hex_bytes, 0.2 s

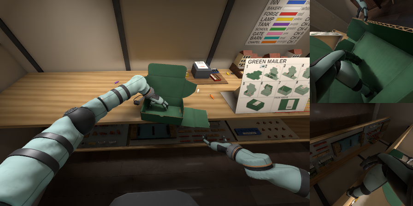R 303 523 258, 30 44 85, -93 34 15, 65, tips 13 1 104, 18 78 105, 3 78 105. L 23 499 432, 4 99 14, -99 2 16, 79, tips 12 7 104, 18 -84 104, 4 -84 105. Base. Head -3 39. Camera 1362, 0 72 69, 100 -1 0

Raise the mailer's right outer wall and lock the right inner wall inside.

8008008008008008003258008008008008008008008008007FE8058018008008003548037F38088047FD80C800800800800800800800800
